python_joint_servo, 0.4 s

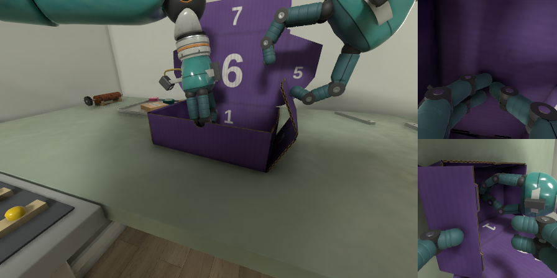R joints 90 69 -58 119 96 -48 -9, 479 -26 933, 16 70 -70, 15 68 72, 49, tips 0 -34 130, 12 33 132, -12 33 132. L joints 93 55 -64 102 89 -81 -118, 493 89 822, -4 -20 -98, 100 -8 -2, 0, tips 0 11 146, 12 -3 146, -12 -8 147. Torso joints 396. Base. Head 13 25. Camera 186 21 954, 88 20 -42, 23 -97 0
right.servo_j([1.579, 1.210, -1.009, 2.085, 1.669, -0.839, -0.163])
right.gripper.move(0.049)
right.move_thumb(0.000, -0.034, 0.130)
right.move_index(0.012, 0.033, 0.132)
right.move_middle(-0.012, 0.033, 0.132)
left.servo_j([1.626, 0.965, -1.123, 1.787, 1.559, -1.414, -2.066])
left.gripper.move(0.000)
left.move_thumb(0.000, 0.011, 0.146)
left.move_index(0.012, -0.003, 0.146)
left.move_middle(-0.012, -0.008, 0.147)
torso.move(0.396)
base.move(0.000, 0.000, 0.000)
head.move(0.228, 0.437)

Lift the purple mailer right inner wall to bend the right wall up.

right.servo_j([1.430, 1.389, -0.945, 2.158, 1.788, -0.790, -0.341])
right.move_thumb(0.000, -0.033, 0.131)
right.move_index(0.012, 0.033, 0.131)
left.servo_j([1.615, 0.961, -1.129, 1.779, 1.554, -1.406, -2.073])
left.gripper.move(0.008)
left.move_thumb(0.000, 0.015, 0.148)
left.move_index(0.012, -0.011, 0.150)
left.move_middle(-0.012, -0.008, 0.146)
